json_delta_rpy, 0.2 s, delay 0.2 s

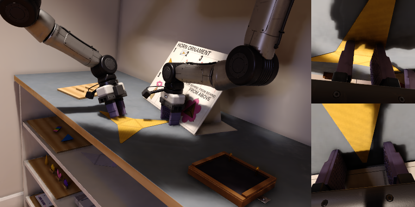R 302 -19 13, 0 0 -100, 87 50 0, 56. L 269 170 21, -25 -40 -88, 85 -53 0, 26. Base. Camera -689 -8 382, 95 5 -31, 8 -99 11

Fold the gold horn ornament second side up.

{"right": {"position": {"x": -0.2, "y": 1.2, "z": 2.7}}}
